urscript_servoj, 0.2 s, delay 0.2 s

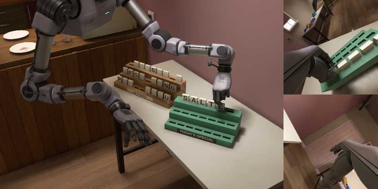R joints -22 16 126 145 50 -150, 422 -327 214, 38 -48 -79, 86 -13 49, 96, tips 15 -12 123, 26 105 124, 5 106 125, -16 106 122, -40 102 103. L joints 38 -1 57 30 -88 -92, 599 179 153, 13 10 -99, 1 99 10, 17, tips 15 -31 125, 22 -63 126, 5 -62 125, -11 -41 65, -27 -38 58. Torso joints 645. Base. Camera 876 -1097 965, -41 75 -52, 89 46 -4
servoj([-0.3846, 0.2749, 2.1976, 2.5237, 0.8701, -2.6148]) # right
rq_move(0) # right
set_thumb([0.015, -0.012, 0.123]) # right
set_index([0.026, 0.105, 0.124]) # right
set_middle([0.005, 0.106, 0.125]) # right
set_ring([-0.016, 0.106, 0.122]) # right
set_little([-0.040, 0.102, 0.103]) # right
servoj([0.6603, -0.0237, 0.9945, 0.5260, -1.5372, -1.5992]) # left
rq_move(210) # left
set_thumb([0.015, -0.031, 0.125]) # left
set_index([0.022, -0.063, 0.126]) # left
set_middle([0.005, -0.062, 0.125]) # left
set_ring([-0.011, -0.041, 0.065]) # left
set_little([-0.027, -0.038, 0.058]) # left
set_torso([0.645])
set_base([0.000, 0.000, 0.0000])

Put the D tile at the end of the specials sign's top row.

servoj([-0.3857, 0.2748, 2.1982, 2.5227, 0.8698, -2.6144]) # right
servoj([0.3174, 0.0413, 1.5842, 0.4981, -1.5329, -1.0223]) # left
set_thumb([0.015, -0.030, 0.125]) # left
set_middle([0.005, -0.063, 0.125]) # left
set_ring([-0.012, -0.040, 0.066]) # left
set_little([-0.027, -0.038, 0.059]) # left
